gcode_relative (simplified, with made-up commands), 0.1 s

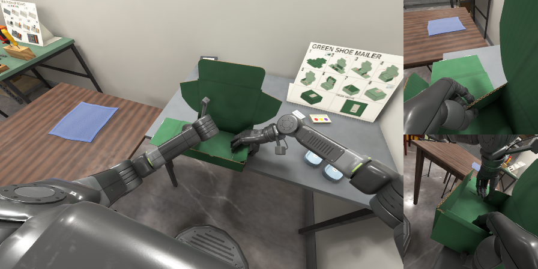R 472 -9 30, -12 6 -99, 3 100 6, 46, tips 16 27 123, 21 89 126, 4 89 126, -12 92 122, -27 90 109. L 501 214 39, 52 -15 -84, 10 -97 23, 0, tips 18 -43 123, 22 -55 125, 0 -56 125, -12 -46 119, -28 -53 109. Base. Head 20 51. Camera 74 27 624, 57 22 -79, 35 -94 -1

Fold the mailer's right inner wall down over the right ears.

T1 G91 G1 X-0.6 Y-0.4 Z0.0 A0.0 B0.0 C0.0 S30.6
T1 M100 (thumb) -0.7 -7.0 2.1
T1 M100 (index) 1.0 2.8 -0.2
